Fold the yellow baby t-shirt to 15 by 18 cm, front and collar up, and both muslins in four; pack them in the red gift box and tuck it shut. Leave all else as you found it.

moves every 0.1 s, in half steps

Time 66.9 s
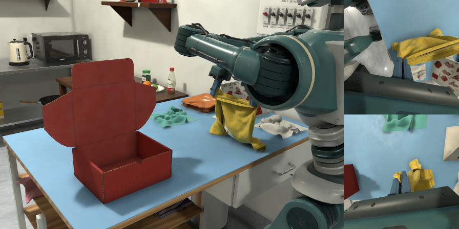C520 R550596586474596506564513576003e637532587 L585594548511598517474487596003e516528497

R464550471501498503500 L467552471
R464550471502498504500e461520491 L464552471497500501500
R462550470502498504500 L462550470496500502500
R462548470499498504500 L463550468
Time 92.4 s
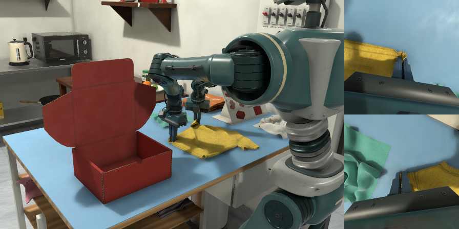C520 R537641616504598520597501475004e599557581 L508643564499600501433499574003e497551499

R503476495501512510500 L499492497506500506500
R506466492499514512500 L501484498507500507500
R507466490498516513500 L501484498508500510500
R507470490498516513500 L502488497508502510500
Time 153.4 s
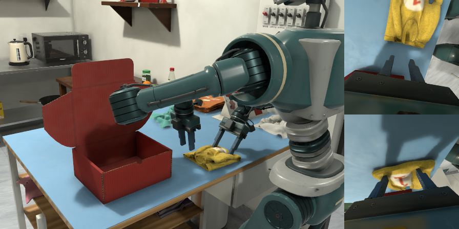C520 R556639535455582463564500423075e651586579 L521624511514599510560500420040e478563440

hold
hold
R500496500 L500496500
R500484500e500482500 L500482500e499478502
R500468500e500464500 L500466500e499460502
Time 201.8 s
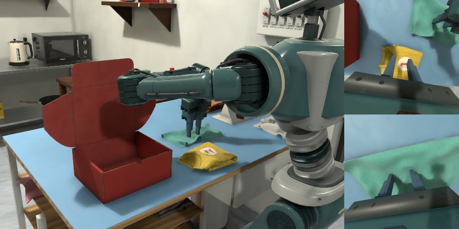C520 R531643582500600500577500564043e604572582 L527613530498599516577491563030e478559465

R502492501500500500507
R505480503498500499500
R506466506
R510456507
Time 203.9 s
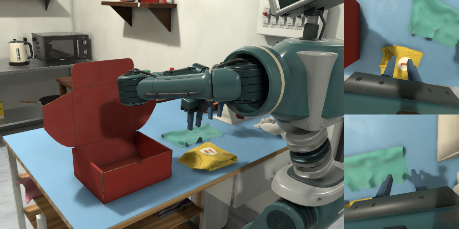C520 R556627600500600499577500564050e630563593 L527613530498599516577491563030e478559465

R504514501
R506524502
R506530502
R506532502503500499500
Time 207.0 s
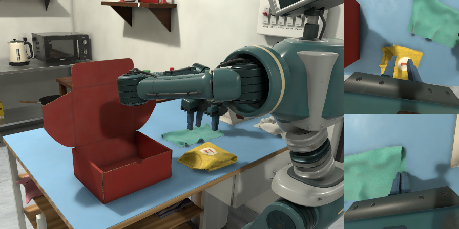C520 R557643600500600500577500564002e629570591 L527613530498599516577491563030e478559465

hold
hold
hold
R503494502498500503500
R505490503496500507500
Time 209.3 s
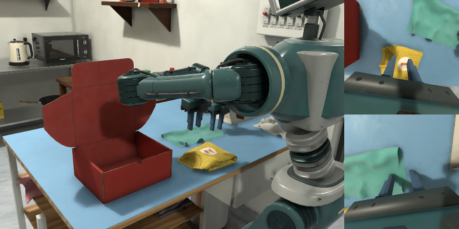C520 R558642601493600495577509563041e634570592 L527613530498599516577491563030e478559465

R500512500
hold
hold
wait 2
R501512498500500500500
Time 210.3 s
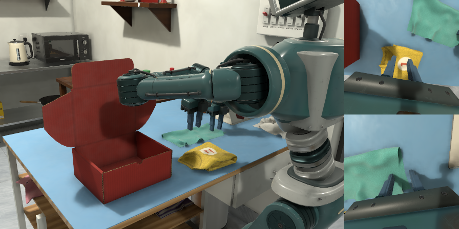C520 R558643601497600498577504563041e632570591 L527613530498599516577491563030e478559465

hold
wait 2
R498508496499500502480
R491508492
R487508487496498502500
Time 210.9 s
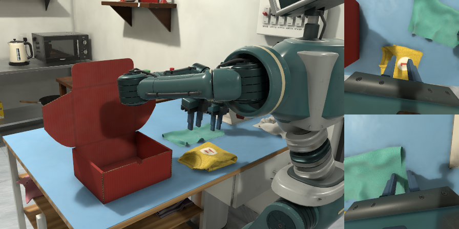C520 R558643601497600498578504563028e631570591 L528613530498599516577491563030e478559465

hold
hold
hold
R499510497499500502500
hold
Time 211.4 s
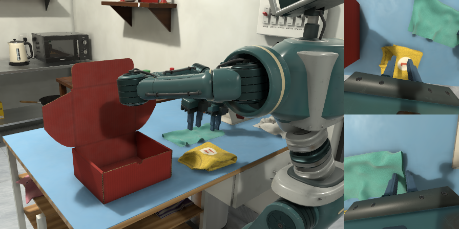C520 R557643600496600497577505564022e631570591 L527613530498599516577491563030e478559465

hold
R496508495499500502490
R491508492498500503490
R489508488495500504491
R494508494496500502494
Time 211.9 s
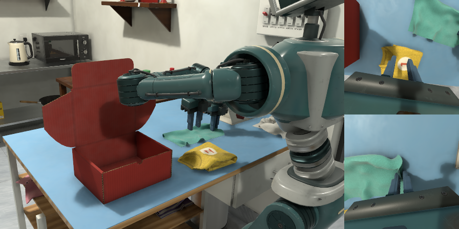C520 R556643599494600496577507563007e631571591 L527613530498599516577491563030e478559465

hold
R501510498500500500495
hold
R503510499
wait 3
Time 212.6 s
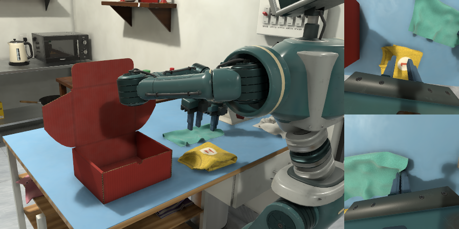C520 R555643599494600495577508563002e631571591 L527613530498599516577491563030e478559465

hold
R500494500501500498500
R501486498502500497500
R498472496503500495500
R494460494503500495500
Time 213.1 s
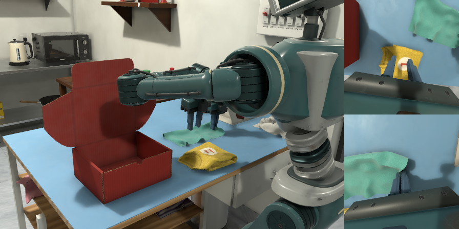C520 R555641598495600496577506563002e630569592 L527613530498599516577491563030e478559465

R487456491504500493500
R484458487504500493500
R482460483506500492500 L500500500
R478460483506500492500
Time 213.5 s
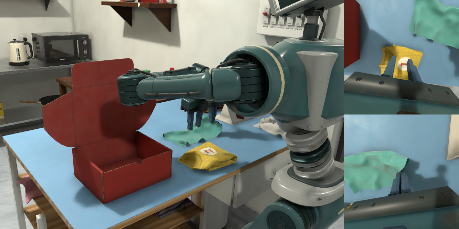C520 R552630596501600501577499563002e625565592 L527613530498599516577491563030e478559465

R476466479506498492500
R474470478504500493500
R472474477504500493500
R471478476504500493500
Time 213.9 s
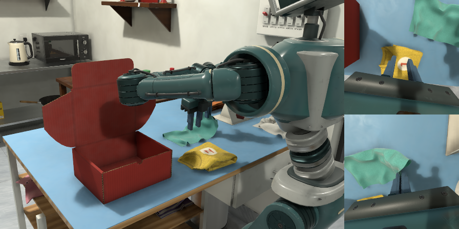C520 R546623591507600504577492563002e617561591 L527613530498599516577491563030e478559465

R467482473504500493500
R466482472504500493500
R466484472504500493500
R466488472504500493500
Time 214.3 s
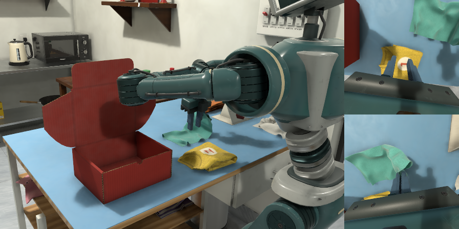C520 R540620586511599507576487563002e606559587 L527613530498599516577491563030e478559465

R466494472503500495500
R464500471504500498500
R466504472
R466508472
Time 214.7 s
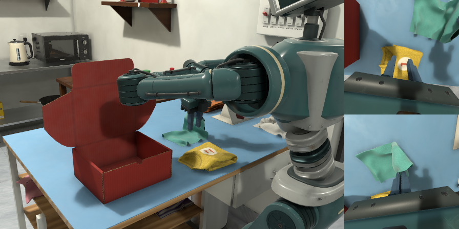C520 R531619579514598510576482563002e597559582 L527613530498599516577491563030e478559465

R467516471
R467520471
R472518477
R481512485
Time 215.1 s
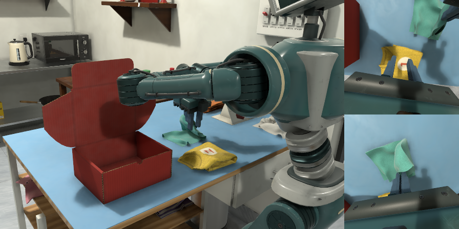C520 R524622573514598511576482562002e590560576 L527613530498599516577491563030e478559465

R491508492
hold
hold
hold
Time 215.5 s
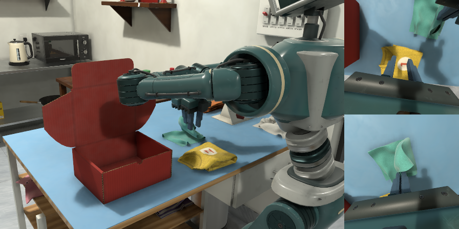C520 R523623572514598511576483563002e589561575 L527613530498599516577491563030e478559465

hold
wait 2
R495504497499498497500 L501500498
R490508493 L505500496
R484514487501498498500 L510500492498500499500
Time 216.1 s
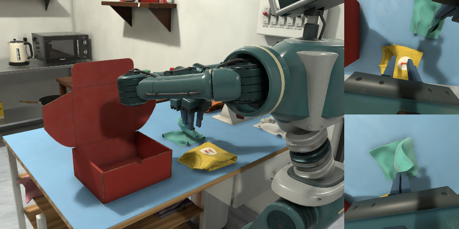C520 R521624571515598510575482563002e587561573 L528613529499599516577491563030e478559465

R481518485500496500500 L513498492
R483520486500496500500 L513498492499502497500
R483522486501498498500 L511500491498502496500
R483524486501498498500 L511500491497500498500
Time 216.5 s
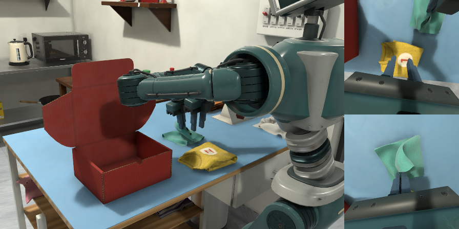C520 R517629568516598511574481565002e583563568 L531613527500599514577491563030e478559465

R484524487500496500500 L514498490497500498500
R486526488 L514498490497500498500
R487526487500498500500 L514500490497500498500
R489528491 L516500491495500497500
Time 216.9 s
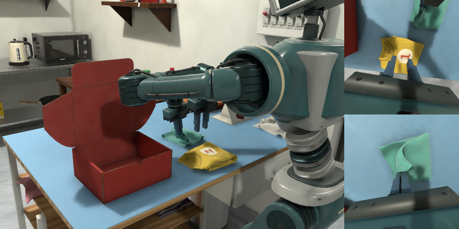C520 R514635565516598511572481566002e579566562 L534612525502599511577491563030e478559466

R493528493500498500500 L517498489495500497500
R495524497 L516498491495500497500
R498518499 L513500494
L507500497499500497500
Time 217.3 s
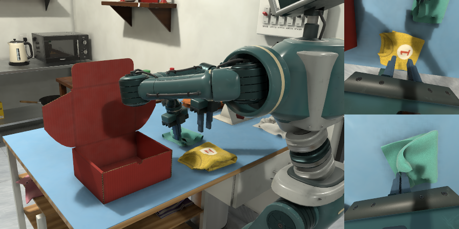C520 R513640565516598511572481567002e577568559 L537612523504600509577491563030e479560468

hold
R500500500 L500500500498500499500
hold
hold
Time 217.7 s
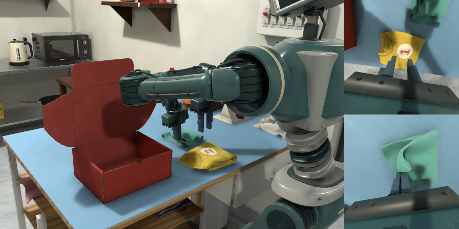C520 R513640565515598511572481567002e577568559 L537612523505600508577491564030e479560468

R500498500498500503540
R499496502494500508540
R501496503492502509538
R500496500493502507500
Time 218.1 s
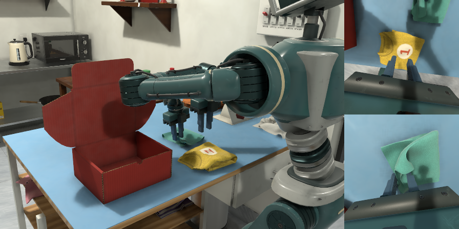C520 R513639565511599508573487567026e580568562 L537612523505600508577491563030e479560468

R500498500497500505500
hold
hold
hold
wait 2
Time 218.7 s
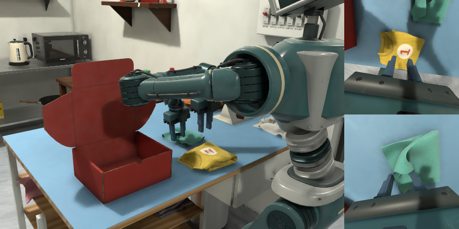C520 R513639565509599506573489567046e581569564 L537612523505600508577491563030e479560468

R502506501496500507500
R503508502491500513500
R503506499489500517500
R494502494488500518500
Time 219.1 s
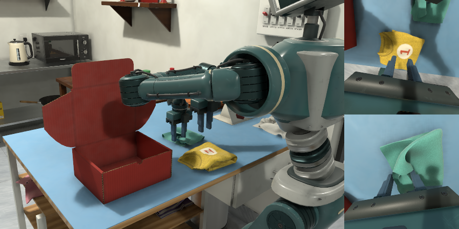C520 R514640564499600500573501568046e586570569 L537612523505600508577491563030e479560468

R484500485487500516500
R476498479489500512500
R474496478493500510500
R477494480493500510500
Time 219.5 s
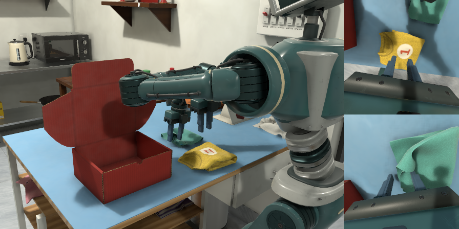C520 R509640561491599493573512568046e588572570 L537612523505600508577491564030e479560468

R478496478492500509500
R477498480492500509500
R477500480494500508500
R481498485496500507500
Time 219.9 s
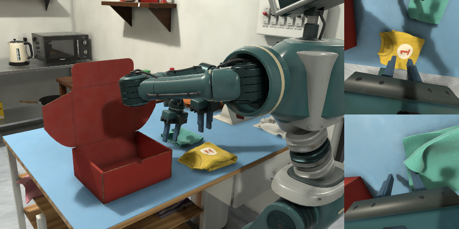C520 R504639556483598487572521567046e587573568 L537612523505600508577491564030e479560468

R489490491497500505500
R495480497498500503500
R498472499
R500470500499500502500
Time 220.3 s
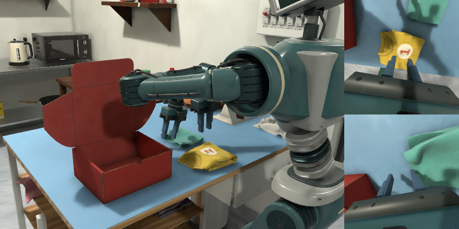C520 R503634555481597486571523566046e587572569 L537612523505600508577491563030e479560468

R502472501500502500500
R505474503502502497500
R508476506502500497500
R512478508502500497500
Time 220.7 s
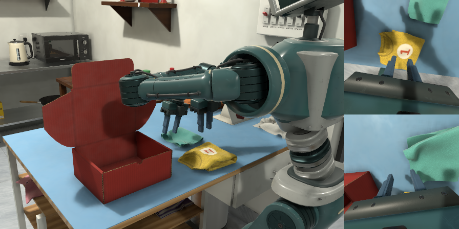C520 R504629556483598487572521566046e587569571 L537612523505600508577491563030e479560468

R518478509503500495500
R519478510503500495500
R519480510502502497500
R521480512502502497500
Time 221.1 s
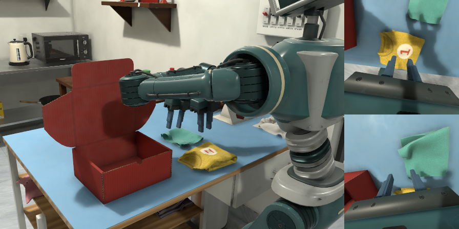C520 R508624558485598490573518566046e590566574 L537612523505600508577491563030e479560468

R523484513503500495500
R523486513503500495500e514498512
R521488512503500495500
R521490512503502495500
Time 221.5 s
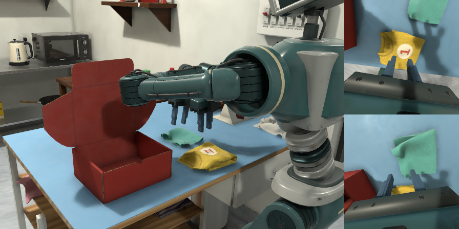C520 R513621561489599492574513566046e593565577 L537612523505600508577491563030e479560468

R520492513503502495500
R522492514504502493500
R523492513504502493500
R523494513504502493500
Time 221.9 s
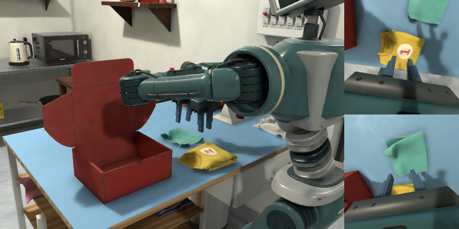C520 R518619564493600496576508565046e595563579 L537612523505600508577491563030e479560468

R524496514504502493500
R526496515503502495500
R526496515503502495500
R524496514504500493500
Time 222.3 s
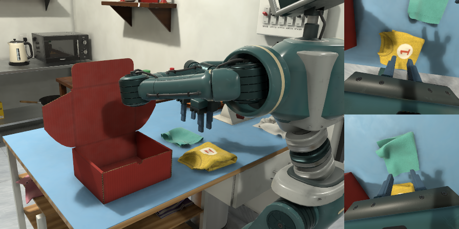C520 R524618567497600499577503564046e598562582 L537612523505600508577491563030e479560468

R521498512503500495500
R516500508502500497500
hold
hold
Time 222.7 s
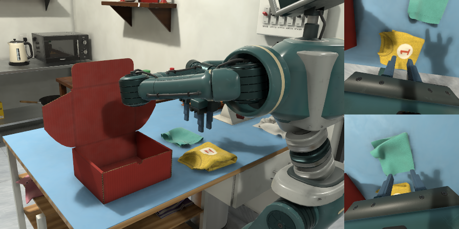C520 R527618568500600500577500564046e600561583 L537612523505600508577491563030e479560468

hold
R517496507501508498540
R538490515501518498540
R558486524501526498540
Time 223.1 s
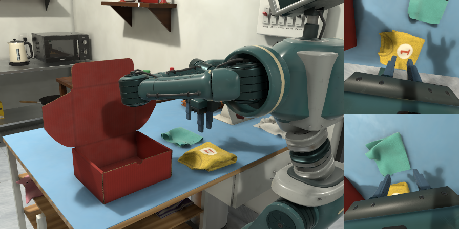C520 R532617570500600501582499557064e604560585 L537612523505600508577491563030e479560468

R573486527502532497540
R579488529502536497540
R579488529502536497532
R578490528502536497500
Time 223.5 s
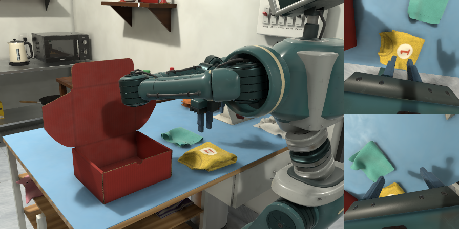C520 R550614577503600502595497533100e619559592 L537612523505600508577491563030e479560468

R578494528504536498500
R577496525502536497500
R577496525502534497500
R576498526505534496500
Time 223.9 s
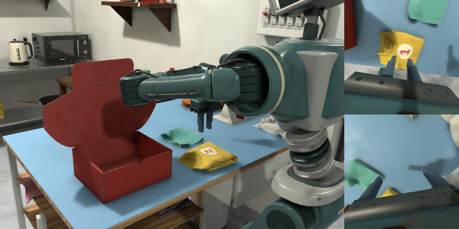C520 R567613582505600504600495506110e636558594 L537612523505600508577491563030e479560468

R574500525505536496500
R574504523506536499500
R575506521506534499500
R575508521507534497500
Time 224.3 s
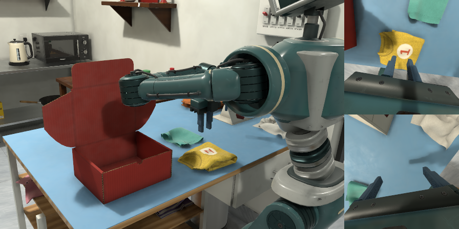C520 R584614587508599507597494478110e652558594 L537612523505600508577491563030e479560468

R574510523507536497500
R574512523507536497500
R573514520506534499500
R572516519506534499500
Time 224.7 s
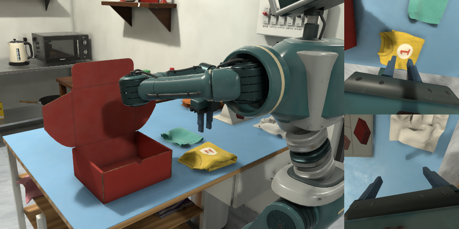C520 R600617591511599509588495452110e667557590 L537612523505600508577491563030e479560468

R570518520507536497500
R569522519507534497500
R566526520507532497500
R564542519507526497500
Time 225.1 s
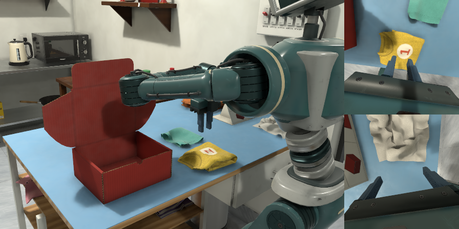C520 R615622596515598511572496431110e679555584 L537612523505600508577491563030e479560468

R560556518506522499500
R549552516506518499500
R534540510504512498500
R517522504503506499500
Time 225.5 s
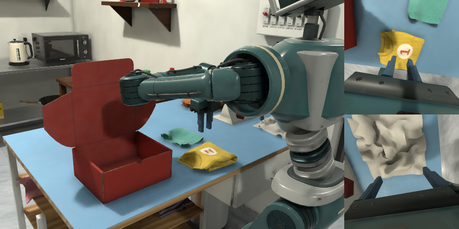C520 R625632598518598512564498423110e685556580 L537612523505600508577491563030e479560468

hold
hold
hold
R499504502
R501512503
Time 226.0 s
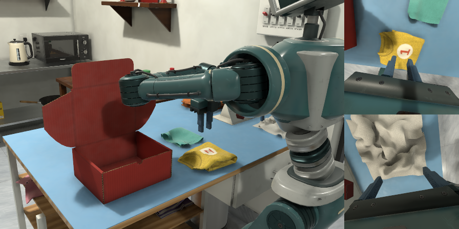C520 R625633598517598512563499423110e685556580 L537612523505600508577491563030e479560468

R501520503
R501524503
R501524503499498502500
R501524503
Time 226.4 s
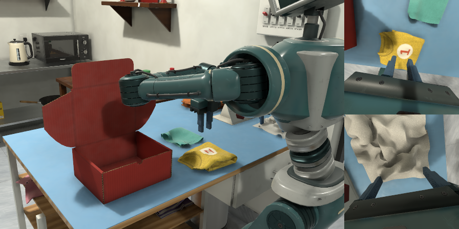C520 R625637599517598512564499423110e685557580 L537612523505600508577491563030e479560468

R500520500
R500514500
hold
hold
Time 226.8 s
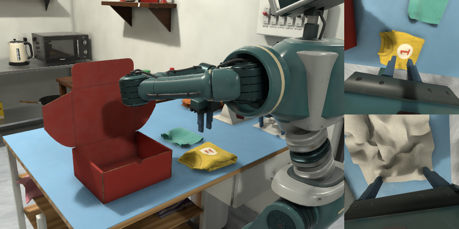C520 R625641599516598512564499423110e684558581 L537612523505600508577491563030e479560468

hold
R500504500
R500510500
R500510500
R500506500
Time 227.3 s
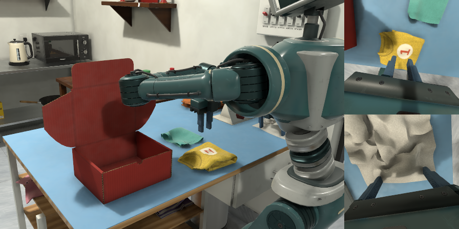C520 R625642599516598512564499423110e684559581 L537612523505600508577491563030e479560468

hold
R502504501
hold
R501504498
hold
R496504495
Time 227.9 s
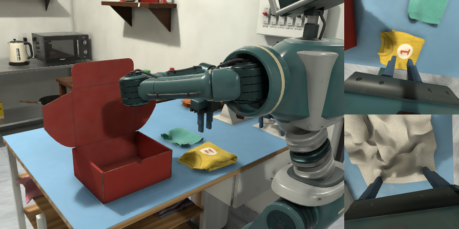C520 R625642600516598513564499423110e684559581 L537612523505600508577491563030e479560468

R486504488
R474506481 L500500500
R464506471
R455508463
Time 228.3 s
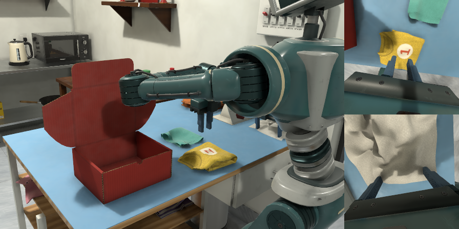C520 R619642595516598513564499423110e680561583 L537612523505600508577491563030e479560468

R447512457
R440514453
R437516451
R434518447
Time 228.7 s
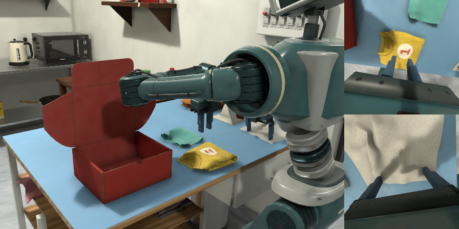C520 R606642586517598513564499423110e669567587 L537612523505600508577491563030e479560468

R434518447
R434520447497500501500
R434520447
R436520445
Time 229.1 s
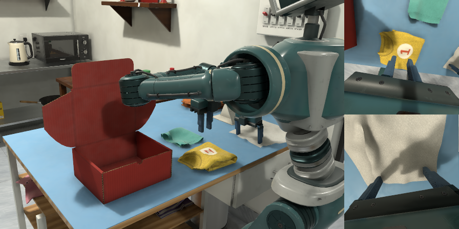C520 R591642575517598513564499423110e654574589 L537612523505600508577491563030e479560468

R439518447
R443518452
R449518457
R456516461
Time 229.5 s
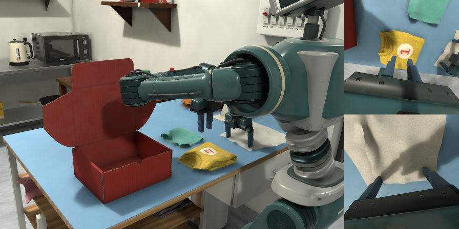C520 R579642566517598513564500423110e639579589 L537612523505600508577491563030e479560468

R465514470
R476514479
R491514489
R499514494
